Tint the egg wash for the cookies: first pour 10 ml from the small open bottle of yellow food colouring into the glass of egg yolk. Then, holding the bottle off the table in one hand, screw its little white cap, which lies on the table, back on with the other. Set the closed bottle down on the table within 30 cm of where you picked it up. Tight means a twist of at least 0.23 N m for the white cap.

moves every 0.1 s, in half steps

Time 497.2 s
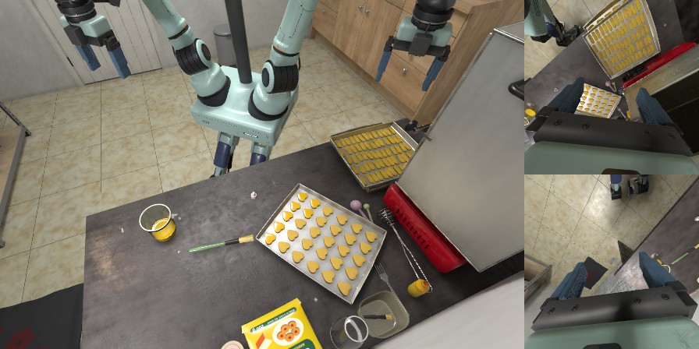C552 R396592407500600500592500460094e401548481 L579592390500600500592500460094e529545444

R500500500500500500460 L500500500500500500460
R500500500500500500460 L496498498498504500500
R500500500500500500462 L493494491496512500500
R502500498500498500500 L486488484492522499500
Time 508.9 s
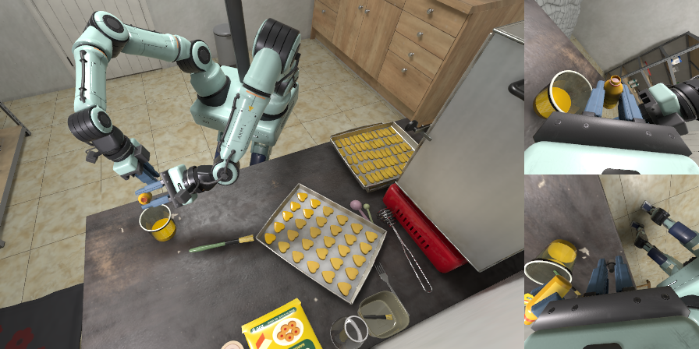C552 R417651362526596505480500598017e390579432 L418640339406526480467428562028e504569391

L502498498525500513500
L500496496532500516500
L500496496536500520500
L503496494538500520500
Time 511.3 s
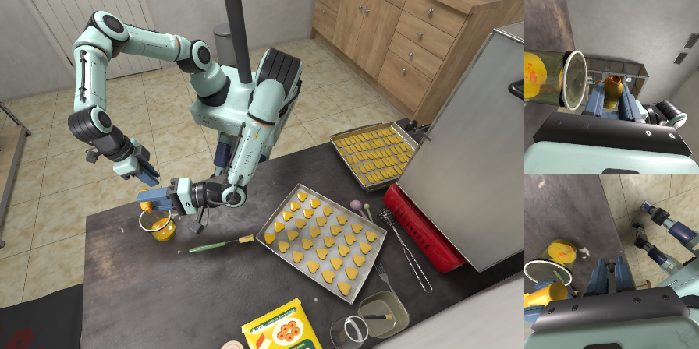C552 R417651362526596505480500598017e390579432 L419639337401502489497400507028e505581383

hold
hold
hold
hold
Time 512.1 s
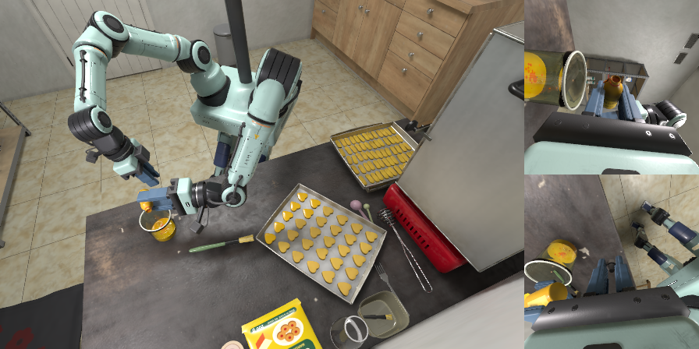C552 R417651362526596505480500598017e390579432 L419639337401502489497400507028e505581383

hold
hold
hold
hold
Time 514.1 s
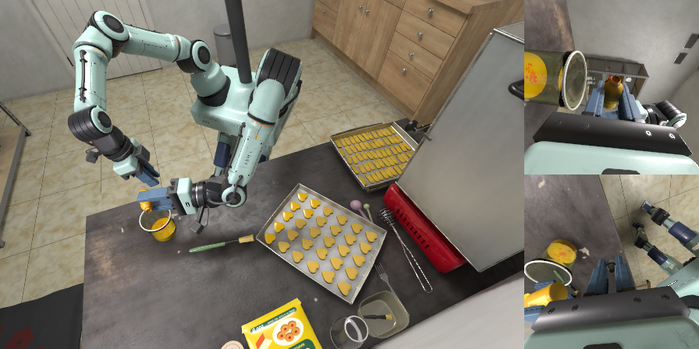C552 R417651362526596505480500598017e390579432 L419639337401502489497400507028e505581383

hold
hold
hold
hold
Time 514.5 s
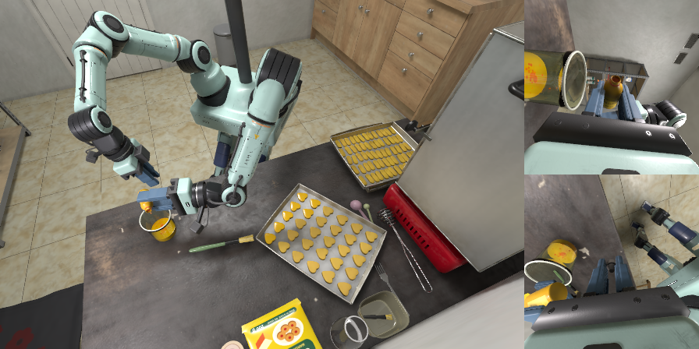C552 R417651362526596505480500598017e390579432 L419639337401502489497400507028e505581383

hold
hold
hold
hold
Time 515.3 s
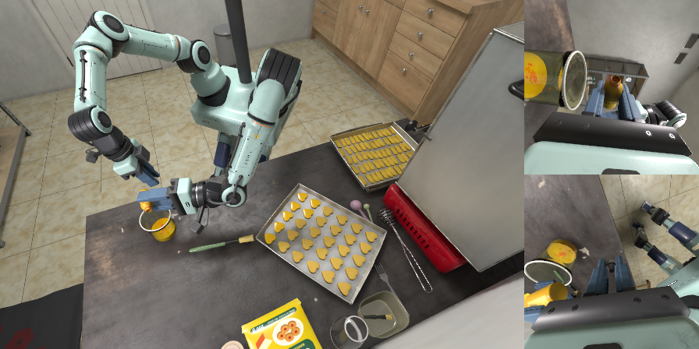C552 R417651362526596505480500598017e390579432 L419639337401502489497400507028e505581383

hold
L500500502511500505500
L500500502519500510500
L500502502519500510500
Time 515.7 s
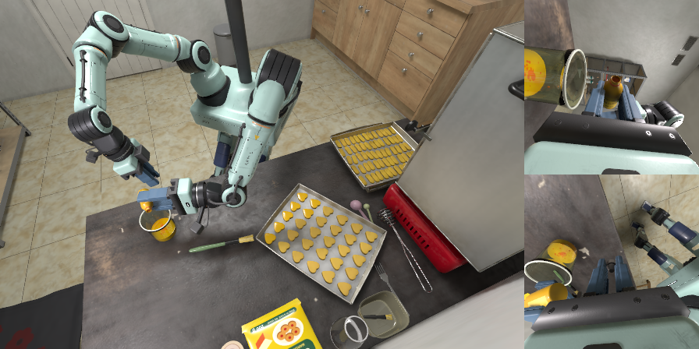C552 R417651362526596505480500598017e390579432 L419639337401501489499400502028e505581383

hold
hold
hold
hold
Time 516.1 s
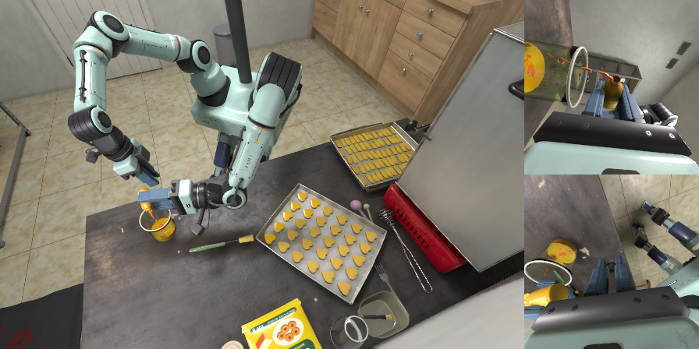C552 R417651362526596505480500598017e390579432 L419639337401498489502400497028e505582382

hold
hold
hold
hold
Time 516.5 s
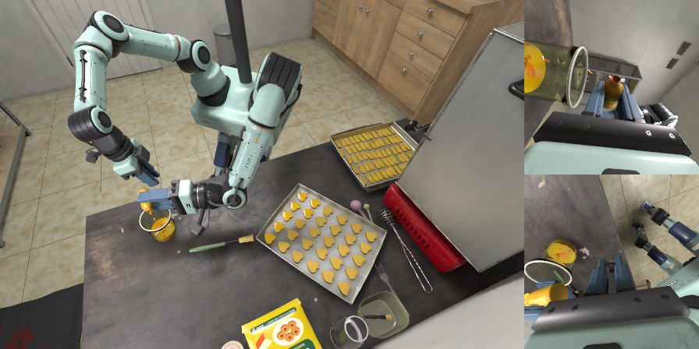C552 R417651362526596505480500598017e390579432 L419639337401498489502400497028e505582382

hold
hold
hold
hold
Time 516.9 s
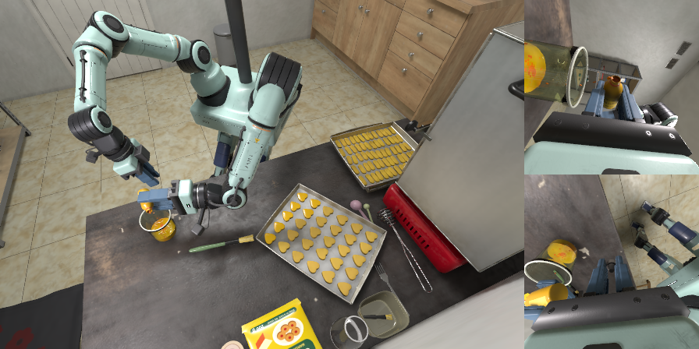C552 R417651362526596505480500598017e390579432 L419639337401498489502400497028e505582382

hold
hold
hold
hold
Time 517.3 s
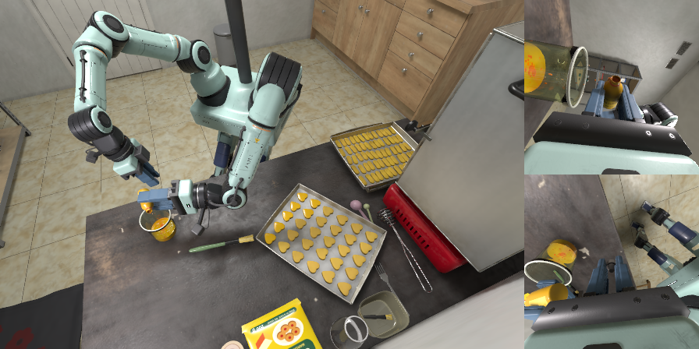C552 R417651362526596505480500598017e390579432 L419639337401498489502400497028e505582382

hold
hold
hold
hold
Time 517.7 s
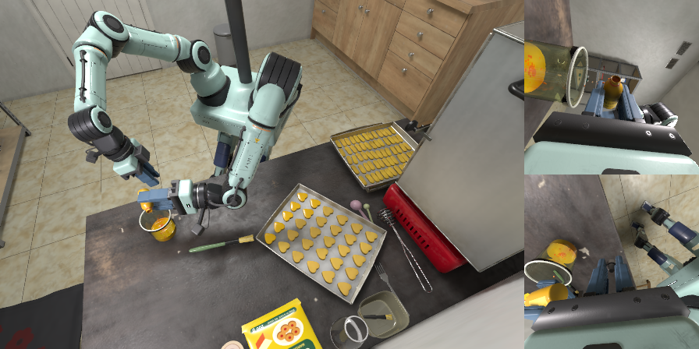C552 R417651362526596505480500598017e390579432 L419639337401498489502400497028e505582382

hold
hold
hold
hold
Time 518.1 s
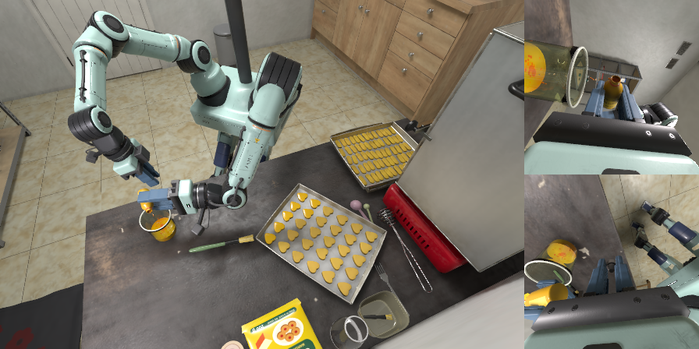C552 R417651362526596505480500598017e390579432 L419639337401498489502400497028e505582382

hold
hold
hold
hold
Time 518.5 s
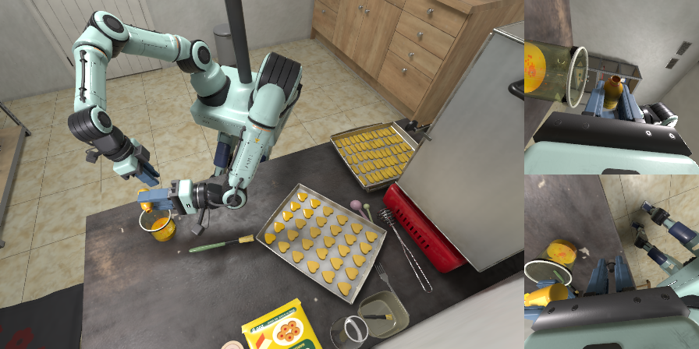C552 R417651362526596505480500598017e390579432 L419639337401498489502400497028e505582382

hold
hold
hold
hold
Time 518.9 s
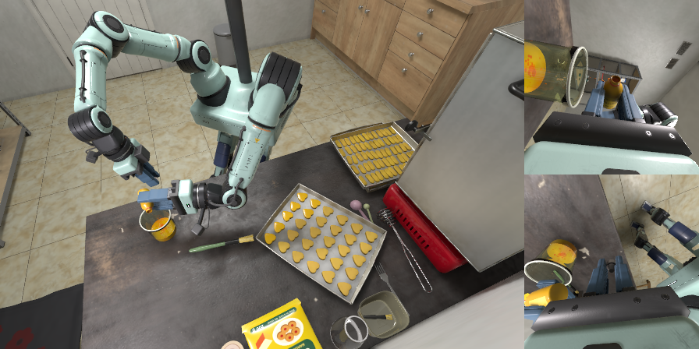C552 R417651362526596505480500598017e390579432 L419639337401498489502400497028e505582382

hold
hold
hold
hold
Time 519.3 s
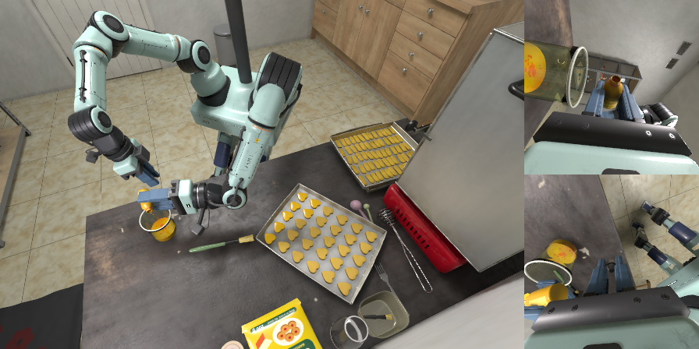C552 R417651362526596505480500598017e390579432 L419639337401498489502400497028e505582382

hold
hold
hold
hold
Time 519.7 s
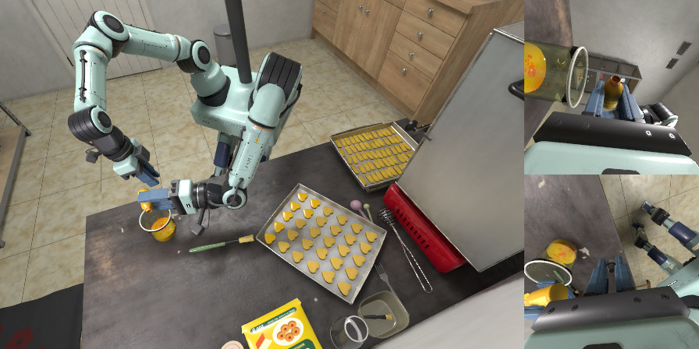C552 R417651362526596505480500598017e390579432 L419639337401498489502400497028e505582382

hold
hold
hold
hold
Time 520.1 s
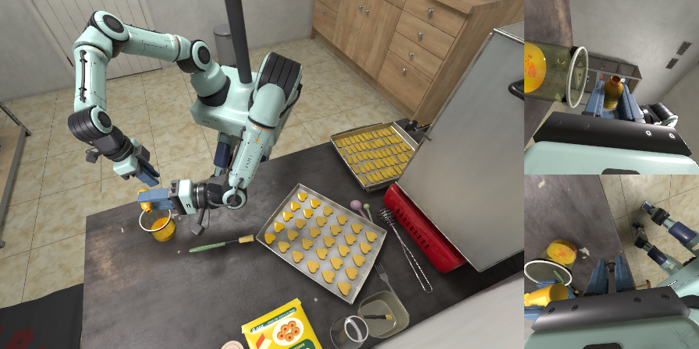C552 R417651362526596505480500598017e390579432 L419639337401498489502400497028e505582382

hold
hold
L500500498496500498500
L500500498490500495500
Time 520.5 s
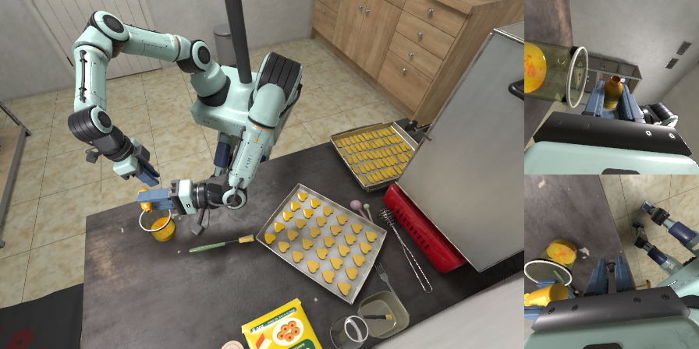C552 R417651362526596505480500598017e390579432 L419639337401499489502400498028e505582382

R500500500500498500500 L500498498481500490500
R502498500500496500500 L500496500475500487500
R506496501500490502500 L500496500468500482500
R510494501500482504500 L502498500462500480500
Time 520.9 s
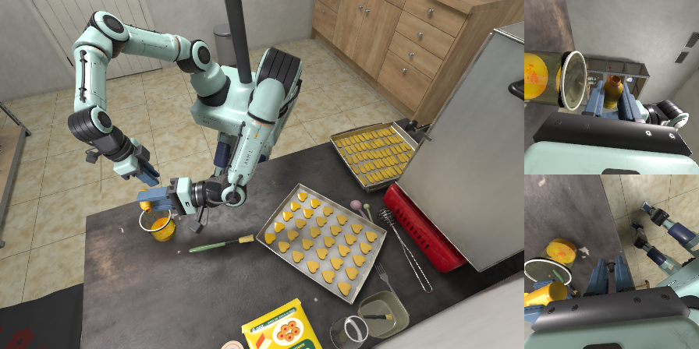C552 R417651362526596506478500598017e390579432 L418639337401504489495401510028e505580384

R520490502497472508500 L500498502460500477500
R528486503497466510500 L500498504458500479500
R540480502497462510500 L499496506458500479500
R548476501497460510500 L505494507458500477500
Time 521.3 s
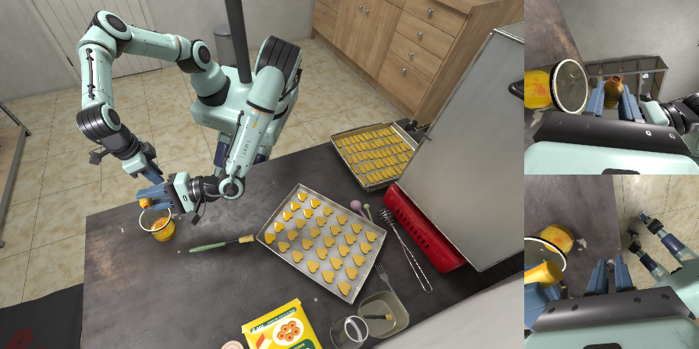C552 R421649363520598508461500592017e393578430 L418639337402514487483408534028e505575387

R559472498495458510500 L519496508458500477500
R567468497495458510500 L535498508458502477500
R577466494493458509500 L559508511458502479500
R583464491493458509500 L577516511458504479500
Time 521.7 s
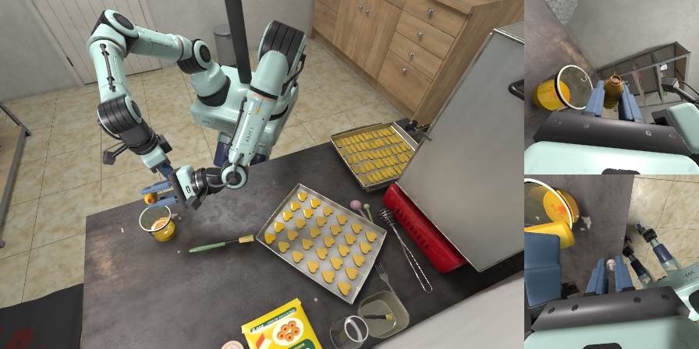C552 R431644363512599509440500580017e400577427 L423638339404523483471422555028e507569391

R590462486493458509500 L597524511458504479500
R597460482493458507500 L607528512458504479500
R599462481491460507500 L615530513458504479500
R601464477491460505500 L617532513458504479500
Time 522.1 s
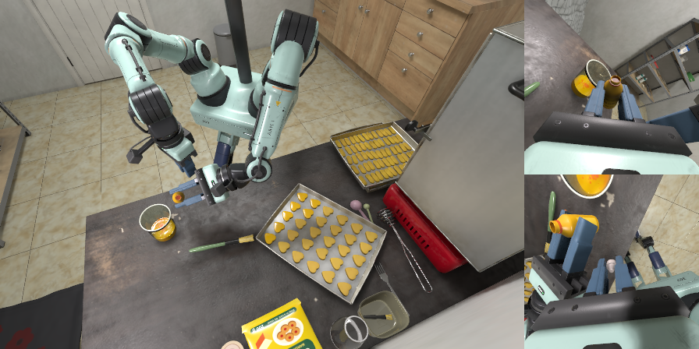C552 R447637360506600507422500563017e411577423 L441643341407530478464441573028e514566395

R599470475489460507500 L615530515458504479500
R600474473491458505500 L611530518458504479500
R596482472491460505500 L604528520458504479500
R590490472492466503500 L597526519458504479500
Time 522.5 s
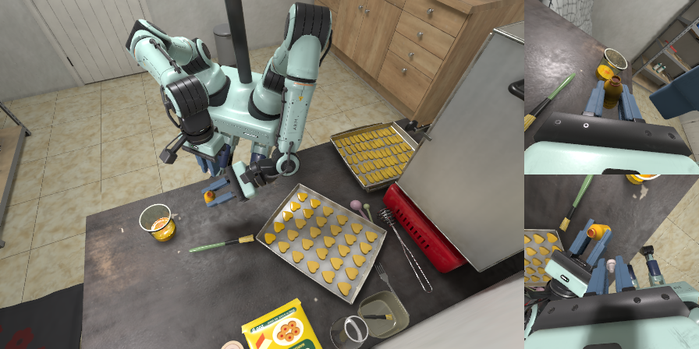C552 R464632356501600503410500543017e425580418 L460648344411535472460466585028e521563399

R579502473494476503500 L585520517458504481500
R569512473 L573516516460504481500
R557526476 L561510517464504484500
R544536483498498500500 L549508515471502487500
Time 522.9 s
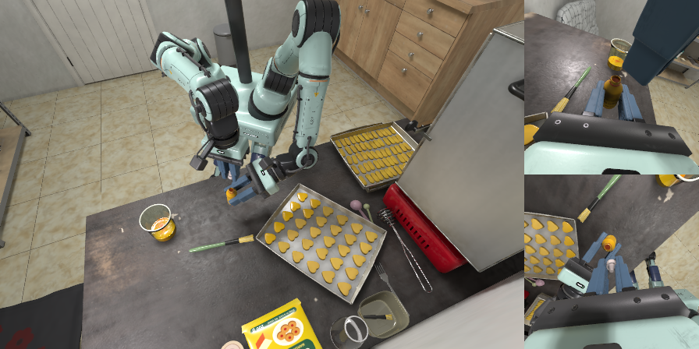C552 R476634351500600501406499533017e439586415 L473651347414537465460491591028e526562401

R527540489 L533506514483502492500
R515534494 L519506510
R504524496
hold
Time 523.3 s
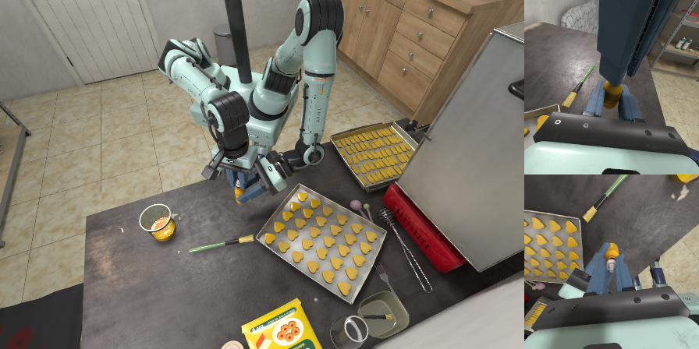C552 R480640350500600500405500532017e441589414 L477651349415537463460500592028e527561402

hold
hold
hold
hold
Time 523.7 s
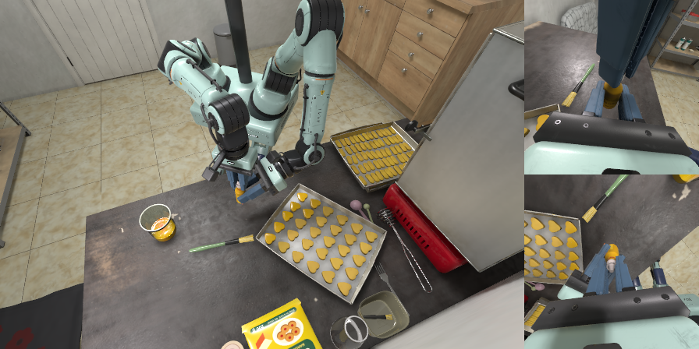C552 R480640350500600500405500532017e441589414 L477652349415538463460500592028e527562402

hold
hold
R500502500
R498504500
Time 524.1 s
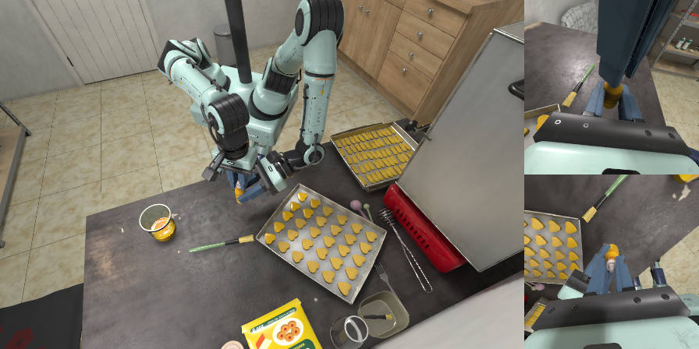C552 R480640350500600500405500532017e441589414 L477652349415537463460500592028e527562402

R498508500
R498510500
R498512500
R500512500
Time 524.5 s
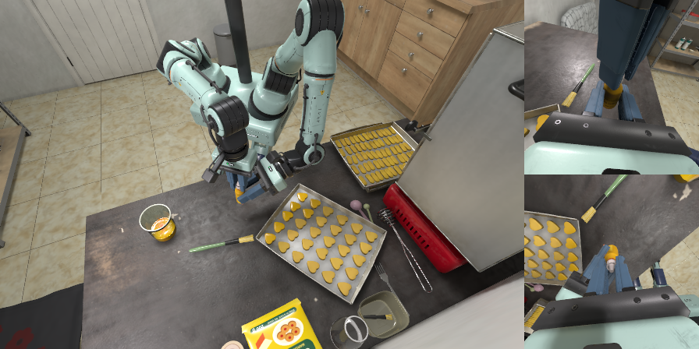C552 R480642350500600500405500532017e440589413 L477652349415538463460500592028e527562402

R500510500
hold
R500506500 L500498500
hold
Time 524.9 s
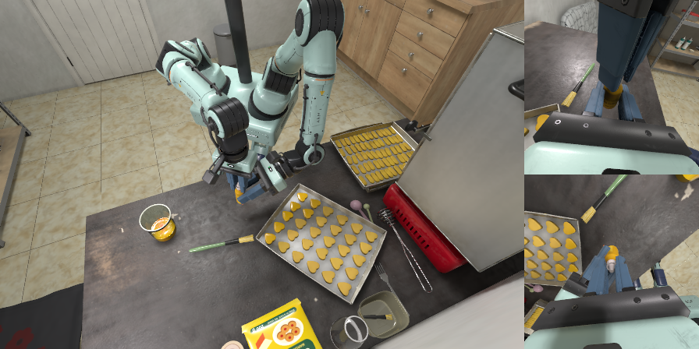C552 R480643350500600500405500532017e440589413 L477652349415538463460500592028e527562402

hold
R500504502500522500500
R500504502500558500500
R500502500500594500500
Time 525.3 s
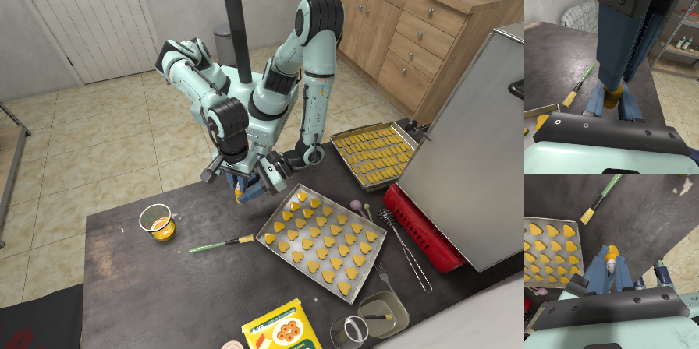C552 R480643350500600499410501543017e439589413 L477652349415538463460500592028e527562402

R500502500502614500500
R500502500502622500500
R500502500500622500500
R500502500500624500500
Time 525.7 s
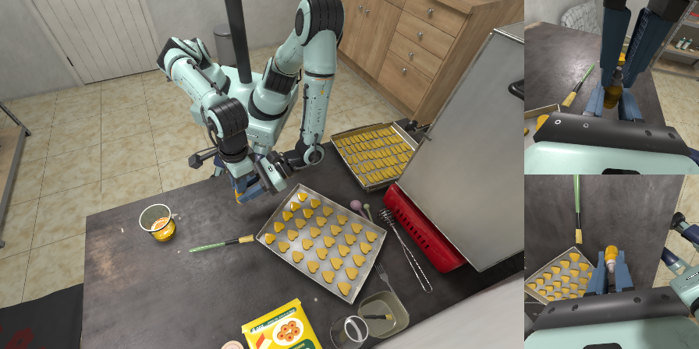C552 R480642350500600500456500590017e441588414 L477652349415538463460499592028e527561402

R500502500500622500500
R500502500500622500500
R500502500500622500500
R500502500500622500500
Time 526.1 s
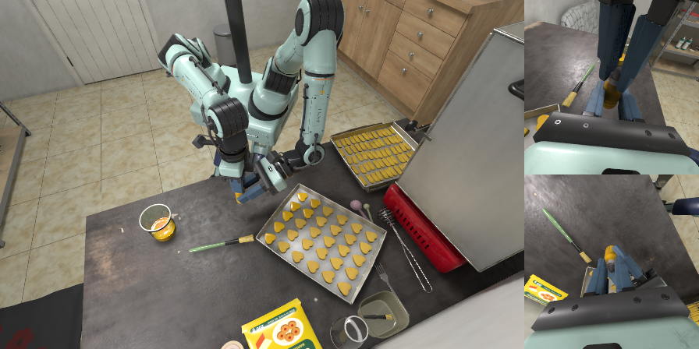C552 R480643350500600500525500597017e442586415 L477652349415538463460500592028e527561402

R500502500500622500500
R500502500500622500500
R500502500500622500500
R500500500500622500500
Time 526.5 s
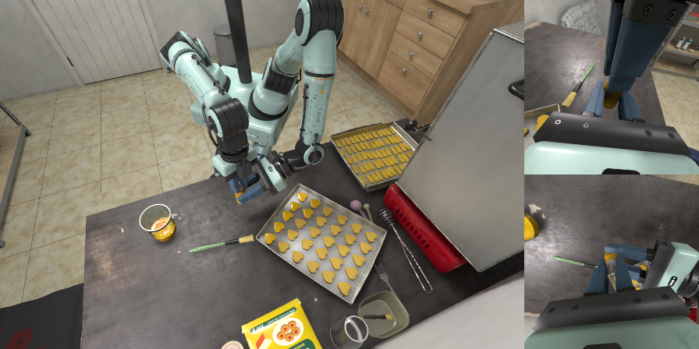C552 R480643350500600500582500558017e444585416 L477652349415538463460500592028e527561402

R500500500500622500500
R500502498500622500500
R500502498500622500500
R500502498500622500500
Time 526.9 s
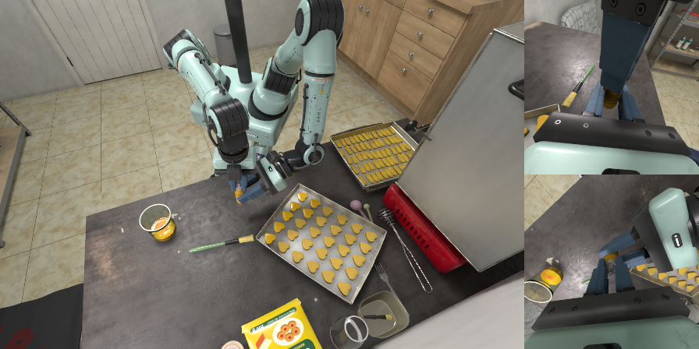C552 R480643350500600500600500490017e446585417 L477652349415538463460500592028e527561402

R500502500498622500500
R500502500498622500500
R500502500498622500500
R500502500500622500500
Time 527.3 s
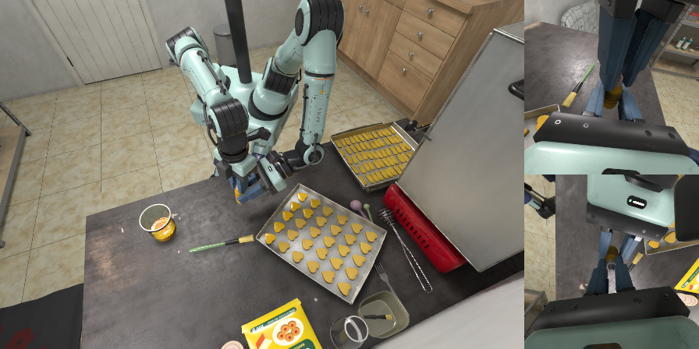C552 R480643350500600500569500428017e448583418 L477652349415538463460500592028e527561402

R500502500500622500500
R498502500500622500500
R498502500500622500500
R498502500500618500500
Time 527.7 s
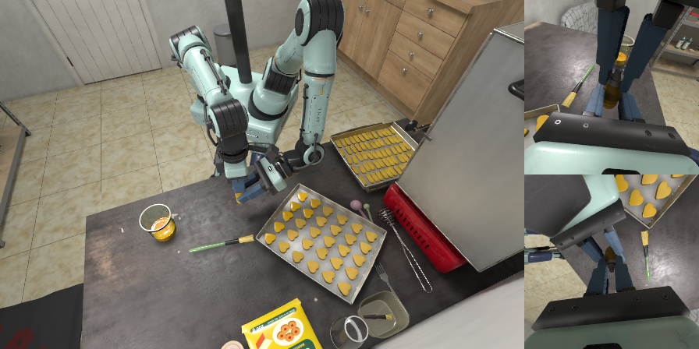C552 R480643350500600500506500400017e450583419 L477652349415538463460500592028e527561402

R500502498500606502500
R500502498500590502500
R500502500500570500500
R500500500500550500500
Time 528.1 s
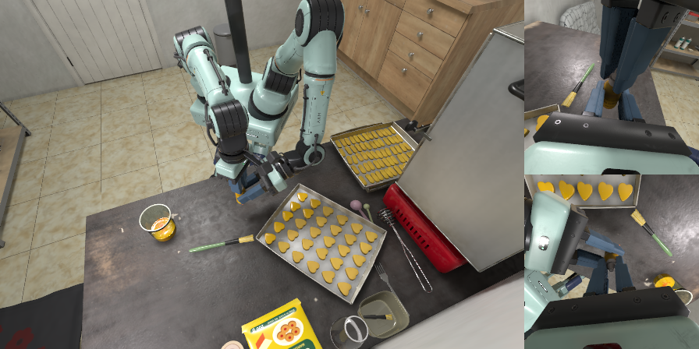C552 R480643350500600500454500411018e452583419 L477652349415538464461499592028e527562402

R500500500498532500500
hold
hold
hold
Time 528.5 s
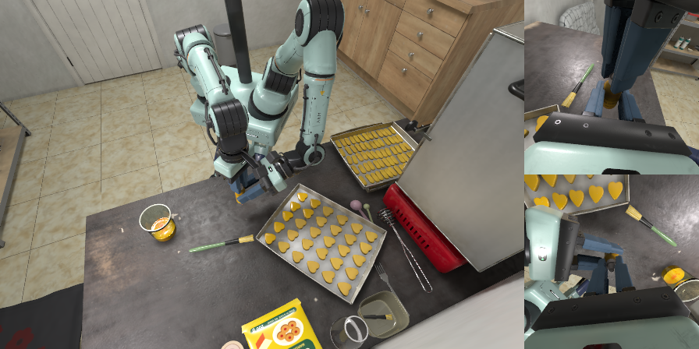C552 R480643350500600500442500418017e452582420 L477652349415537464461500592028e527562402

R500502498500502500518
hold
L500500500500498500500
R500490500 L510498497500496500500
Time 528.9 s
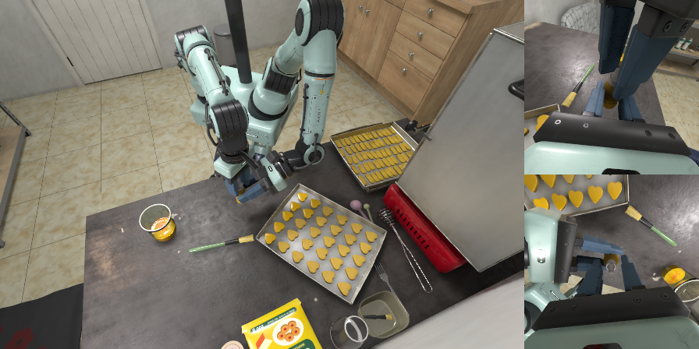C552 R480643350500600500442500419035e452583420 L477651349415537463460499592028e527561402

R500474502 L525496493500490500500
R500458502 L544492485500480500500
R500450502500498500500 L557488476500468500500
R496452502 L570486467500460500500
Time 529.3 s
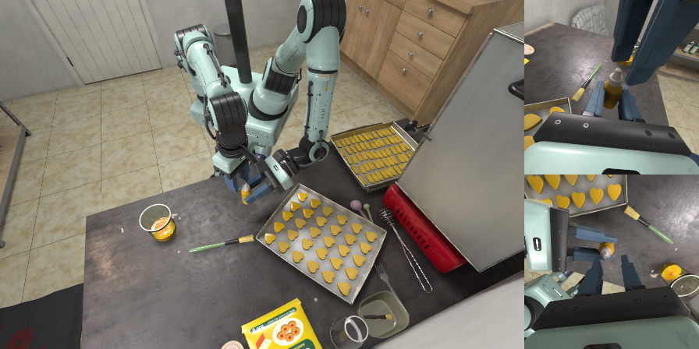C552 R479638350500600500442500419035e452582420 L483650347419537455451499587028e529560404

R494454501 L581484461500454500500
R492458503 L594484454500452500500
R490464503 L604484449500452500500
R489470505 L613484444500454500500
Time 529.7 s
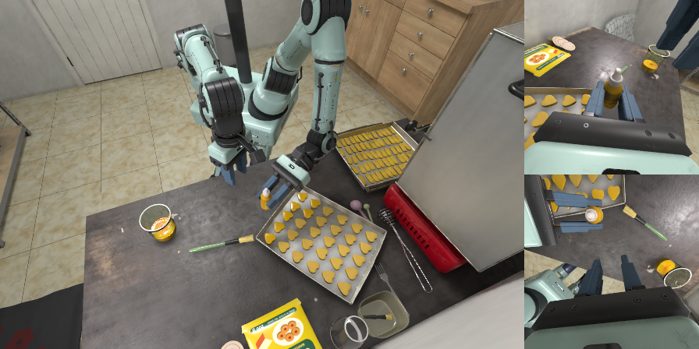C552 R478630351500600500442500418035e452582420 L498648340434537435430499571028e531558409

R487474505 L619484441500454500500
R487478505 L624484437500454500500
R485482504 L626488437500454500500
R485484504 L630490436500454500500
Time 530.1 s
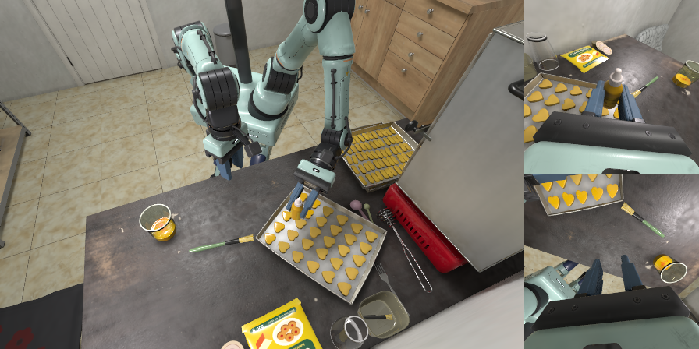C552 R476627351500600500442500418035e451580421 L518645330453537420414499550028e533557410

R485488504 L630494436500454500500
R487490505 L630498436500454500500
R487490505 L630500436500454500500
R488490503 L630506436500454498500
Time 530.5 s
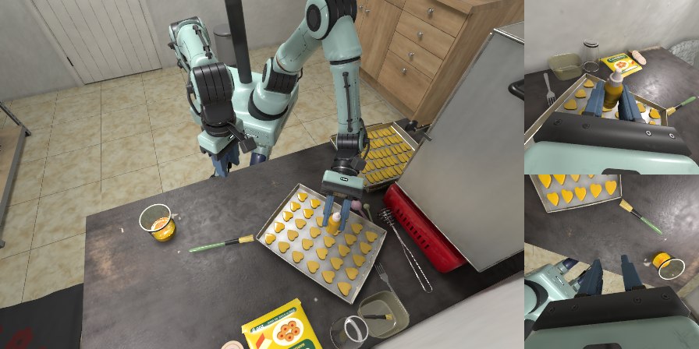C552 R474625352500600500442500418035e449578422 L540645319475538411404499526028e534560407

R488490503 L628510434498454498500
R488492503 L624516435500452498500
R488490503 L622522437500452500500
R490490503 L615528440500452500500
